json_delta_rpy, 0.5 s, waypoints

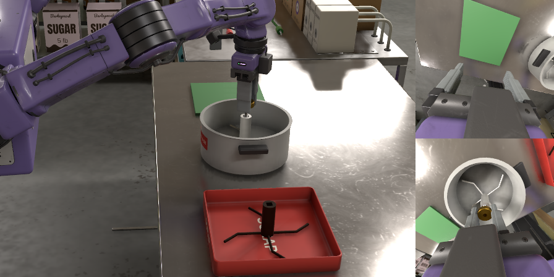R 572 2 1021, 0 0 -100, -52 -85 0, 30. L 547 295 1066, 0 0 -100, 0 -100 0, 94. Base. Camera 258 -1228 1616, 16 86 -48, 98 -17 2

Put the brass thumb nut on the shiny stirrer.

{"right": {"position": {"x": 0.2, "y": -0.6, "z": -12.3}, "rotation": {"roll": -0.1, "pitch": -0.3, "yaw": 7.4}, "grip": 0.21}, "left": {"position": {"x": 0.0, "y": -0.1, "z": 0.1}}, "base": {"forward": -0.2, "left": 0.0, "turn_left": 0.0}}
